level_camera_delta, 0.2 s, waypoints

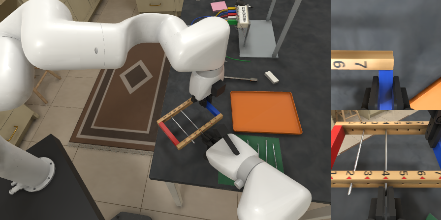R 66 577 253, -52 44 73, 81 -1 58, 2. L 70 553 391, -1 100 1, 81 0 58, 13. Camera 1442, -10 84 54, 99 12 0

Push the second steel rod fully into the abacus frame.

R500498496500499500498 L502500494499498499487
